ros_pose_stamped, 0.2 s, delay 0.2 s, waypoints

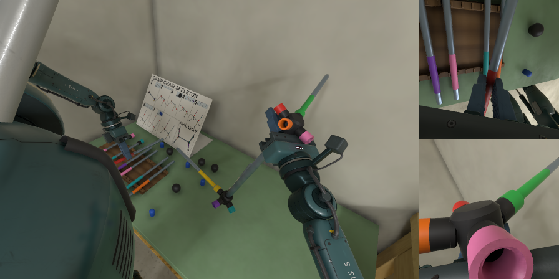R 520 -8 450, 52 79 31, 85 -47 -24, 18. L 300 420 125, 7 -45 -89, 0 -89 45, 11. Base. Camera 121 -186 677, 57 55 -61, 74 -67 8
right_pose: {position: {x: 0.5198, y: -0.0076, z: 0.4499}, orientation: {x: -0.550, y: -0.210, z: -0.656, w: 0.472}}
right_gripper: {position: 0.0183}
left_pose: {position: {x: 0.3003, y: 0.4205, z: 0.1251}, orientation: {x: 0.973, y: 0.008, z: 0.032, w: 0.230}}
left_gripper: {position: 0.0111}
base: {forward: 0.0000, left: 0.0000, turn_left: 0.000}

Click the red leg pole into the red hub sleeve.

right_pose: {position: {x: 0.5196, y: -0.0077, z: 0.4508}, orientation: {x: -0.550, y: -0.208, z: -0.656, w: 0.472}}
right_gripper: {position: 0.0000}
left_pose: {position: {x: 0.3176, y: 0.3643, z: 0.1570}, orientation: {x: 0.926, y: -0.056, z: 0.081, w: 0.363}}
left_gripper: {position: 0.0001}
base: {forward: -0.0004, left: 0.0000, turn_left: 0.000}
